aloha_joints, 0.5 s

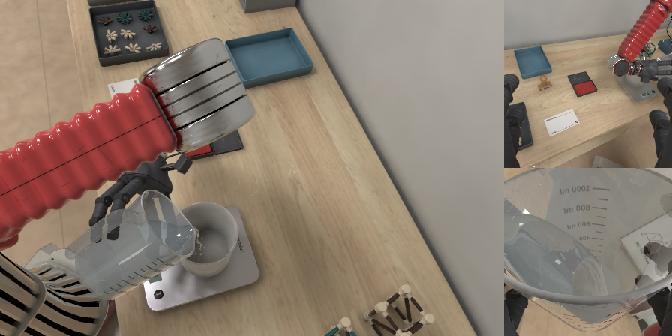R joints -60 141 21 117 -46 112 56, 190 -392 189, -91 -41 -11, -30 45 84, 115, tips 18 -69 147, 18 61 147, -18 58 147, -18 -61 147. L joints 65 33 -24 122 -88 80 -80, 436 39 420, 24 -87 -44, -94 -32 12, 126, tips 18 74 147, 18 -74 147, -18 -74 147, -18 74 147. Torso joints 502. Camera 36 -618 830, 49 17 -85, 45 -89 8
[1.136, 0.575, -0.420, 2.135, -1.534, 1.395, -1.390, 1.00, 0.018, 0.074, 0.147, 0.018, -0.074, 0.147, -0.018, -0.074, 0.147, -0.018, 0.074, 0.147, -1.051, 2.460, 0.371, 2.036, -0.811, 1.949, 0.983, 0.91, 0.018, -0.069, 0.147, 0.018, 0.061, 0.147, -0.018, 0.058, 0.147, -0.018, -0.061, 0.147, 0.502]

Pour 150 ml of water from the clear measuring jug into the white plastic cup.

[1.135, 0.576, -0.419, 2.135, -1.533, 1.395, -1.391, 1.00, 0.018, 0.074, 0.147, 0.018, -0.074, 0.147, -0.018, -0.074, 0.147, -0.018, 0.074, 0.147, -1.050, 2.455, 0.372, 2.038, -0.811, 1.953, 0.973, 0.79, 0.018, -0.047, 0.151, 0.018, 0.017, 0.145, -0.018, 0.016, 0.144, -0.018, -0.018, 0.146, 0.502]
